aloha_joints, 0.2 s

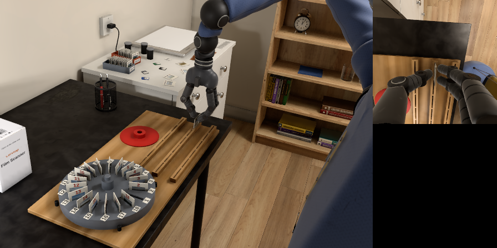R joints 129 45 -130 122 -67 17 -29, 647 -276 70, 1 0 -100, -98 -18 -1, 10, tips 0 -17 177, 15 15 178, -15 16 178. Torso joints 460. Camera 64 755 700, 45 -74 -50, -83 -55 7
[2.260, 0.780, -2.266, 2.137, -1.170, 0.291, -0.498, 0.06, 0.000, -0.017, 0.177, 0.015, 0.015, 0.178, -0.015, 0.016, 0.178, 0.460]

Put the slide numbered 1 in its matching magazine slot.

[2.260, 0.781, -2.266, 2.138, -1.170, 0.290, -0.498, 0.01, 0.000, -0.012, 0.177, 0.015, 0.011, 0.178, -0.015, 0.012, 0.178, 0.460]
